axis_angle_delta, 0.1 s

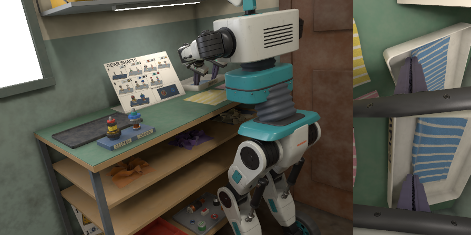R 719 -311 28, 43 -1 -90, 87 26 42, 2. L 662 -118 28, 46 -15 -87, 87 25 42, 3. Base. Camera -799 937 429, 81 -49 -31, -55 -83 -14

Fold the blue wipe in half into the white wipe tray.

right position: 0.0 0.0 0.0; gripper: 1.8
left position: 0.0 0.1 0.1; gripper: 1.8
base: 0.0 0.0 0.0
